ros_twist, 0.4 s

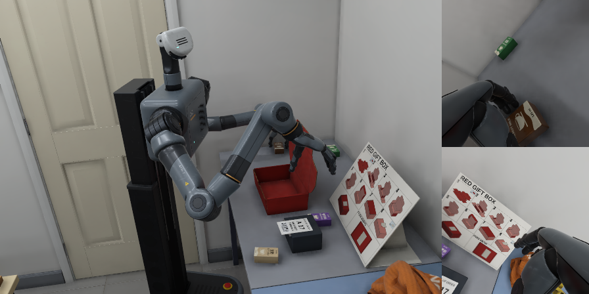R 561 -216 1146, 0 0 -100, 98 22 0, 96, tips 17 -13 122, 29 106 123, 6 107 125, -18 107 121. L 358 617 814, -13 8 -99, -97 -21 11, 69, tips 17 -4 123, 27 -90 125, 6 -90 125, -16 -90 121. Base. Camera 601 -1352 1770, -25 87 -43, 97 24 -8

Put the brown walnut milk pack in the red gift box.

right_twist: {linear: {x: 0.000, y: 0.000, z: 0.000}, angular: {x: 0.00, y: 0.00, z: 0.00}}
right_gripper: {position: 0.096}
right_thumb: {thumb_x: 0.000, thumb_y: 0.000, thumb_z: 0.000}
right_index: {index_x: 0.000, index_y: 0.000, index_z: 0.000}
right_middle: {middle_x: 0.000, middle_y: 0.000, middle_z: 0.000}
right_ring: {ring_x: 0.000, ring_y: 0.000, ring_z: 0.000}
left_twist: {linear: {x: 0.000, y: 0.000, z: -0.018}, angular: {x: 0.00, y: 0.00, z: 0.00}}
left_gripper: {position: 0.038}
left_thumb: {thumb_x: 0.000, thumb_y: -0.037, thumb_z: 0.000}
left_index: {index_x: -0.003, index_y: 0.040, index_z: 0.000}
left_middle: {middle_x: 0.000, middle_y: 0.039, middle_z: 0.000}
left_ring: {ring_x: 0.004, ring_y: 0.040, ring_z: 0.000}
cmd_vel: {linear: {x: 0.000, y: 0.000}, angular: {z: 0.000}}
